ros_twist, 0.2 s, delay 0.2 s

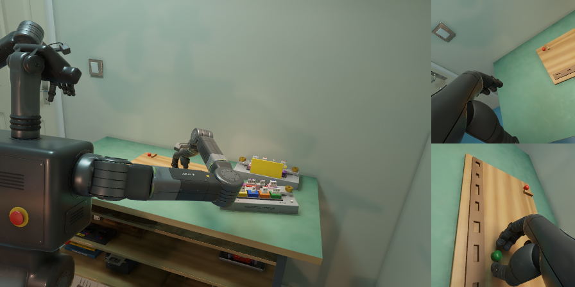R 552 -282 36, 0 0 -100, 62 78 0, 27, tips 15 26 124, 23 67 125, 6 68 125, -10 40 66, -21 39 60. L 386 124 361, 0 0 -100, -100 0 0, 96, tips 15 12 123, 21 -106 124, 4 -106 125, -13 -107 122, -28 -104 102. Base. Camera -558 -544 598, 93 10 -34, 14 -99 9

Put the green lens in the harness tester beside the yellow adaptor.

right_twist: {linear: {x: -0.001, y: -0.002, z: -0.009}, angular: {x: 0.00, y: 0.00, z: 0.00}}
right_gripper: {position: 0.014}
right_thumb: {thumb_x: 0.000, thumb_y: 0.006, thumb_z: 0.000}
right_index: {index_x: 0.000, index_y: -0.012, index_z: 0.000}
right_middle: {middle_x: 0.000, middle_y: -0.013, middle_z: 0.000}
right_ring: {ring_x: 0.000, ring_y: 0.000, ring_z: 0.000}
right_little: {little_x: 0.000, little_y: 0.000, little_z: 0.000}
left_twist: {linear: {x: 0.000, y: 0.000, z: 0.000}, angular: {x: 0.00, y: 0.00, z: 0.00}}
left_gripper: {position: 0.096}
left_thumb: {thumb_x: 0.000, thumb_y: 0.000, thumb_z: 0.000}
left_index: {index_x: 0.000, index_y: 0.000, index_z: 0.000}
left_middle: {middle_x: 0.000, middle_y: 0.000, middle_z: 0.000}
left_ring: {ring_x: 0.000, ring_y: 0.000, ring_z: 0.000}
left_little: {little_x: 0.000, little_y: 0.000, little_z: 0.000}
cmd_vel: {linear: {x: 0.000, y: 0.000}, angular: {z: 0.00}}
